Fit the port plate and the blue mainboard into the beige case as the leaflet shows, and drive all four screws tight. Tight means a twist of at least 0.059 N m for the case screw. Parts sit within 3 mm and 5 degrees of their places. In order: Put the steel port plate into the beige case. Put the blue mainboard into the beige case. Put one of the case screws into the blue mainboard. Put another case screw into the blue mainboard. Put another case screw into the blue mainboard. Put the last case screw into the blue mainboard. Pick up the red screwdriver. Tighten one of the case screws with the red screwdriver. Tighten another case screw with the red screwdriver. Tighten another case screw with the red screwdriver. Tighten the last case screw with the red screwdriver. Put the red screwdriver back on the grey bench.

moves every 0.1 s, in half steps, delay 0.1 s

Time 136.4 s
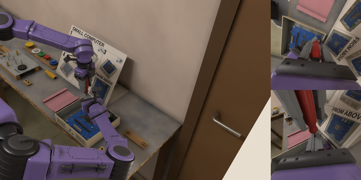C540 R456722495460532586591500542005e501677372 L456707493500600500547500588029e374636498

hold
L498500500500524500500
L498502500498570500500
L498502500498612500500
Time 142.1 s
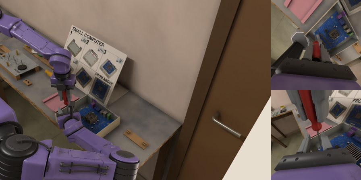C540 R434722470460531586591500542037e504671363 L438704468500600500600500498024e363630501

L500500500
L500500500500496500500
hold
hold
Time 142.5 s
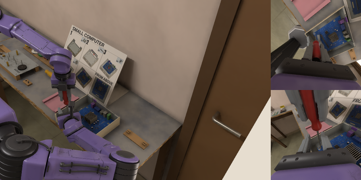C540 R434722470460531586591500542037e504671363 L438704468500600500600500509024e364631501

hold
L492504501
L484508500500502500500
L484512502
L488512501
L494510503
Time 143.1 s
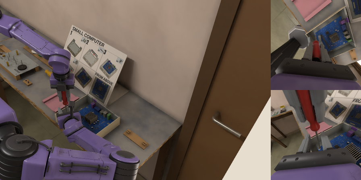C540 R434722470460531586591500542037e504671363 L437705468500600500600500509024e362631502

L496506504
L495502506
L495500506
L498500502
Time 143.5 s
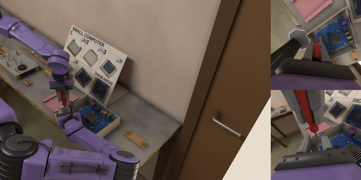C540 R434722470460531586591500542037e504671363 L436706468500600500600500508024e362632502

L500500496
L503500490
L505500488
L503500494
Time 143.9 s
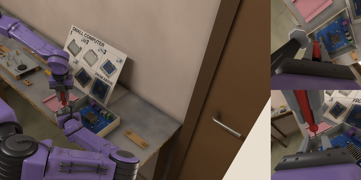C540 R434722470460531586591500542037e504671363 L436706468500600500600500508024e362632502

L498500500
L496500504
L493500505
L498502504
